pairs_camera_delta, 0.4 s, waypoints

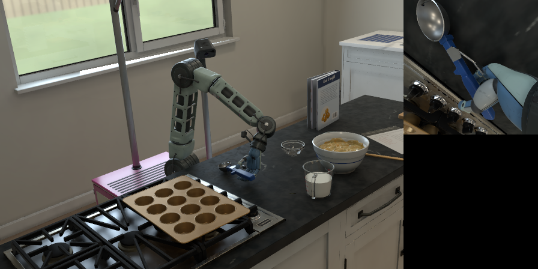R 150 150 1948, -69 48 -55, 24 86 44, 37, tips 12 14 104, 18 64 105, 4 63 105, -10 65 102, -23 66 92. Camera 1780, -8 -93 -36

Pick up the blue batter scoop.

position x=+1 y=+7 z=+1 rotation rx=+10.4 ry=+9.7 rz=-10.6 thumb thumb_x=+0 thumb_y=+0 thumb_z=+0 index index_x=-1 index_y=+1 index_z=+0 middle middle_x=-1 middle_y=+1 middle_z=+0 little little_x=+0 little_y=+1 little_z=+0
